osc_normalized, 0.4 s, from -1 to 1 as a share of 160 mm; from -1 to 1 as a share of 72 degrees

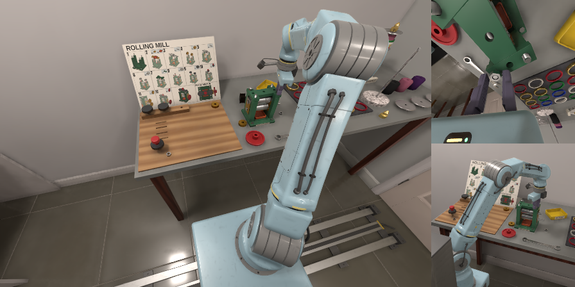R 549 -247 164, 1 0 -100, 94 -35 1, 25. Base. Camera 14 165 558, 61 -16 -78, -25 -97 0

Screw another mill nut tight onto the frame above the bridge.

[-0.002, 0.062, 0.003, -0.006, 0.003, 0.656, 0.30, 0.000, 0.000, 0.000]
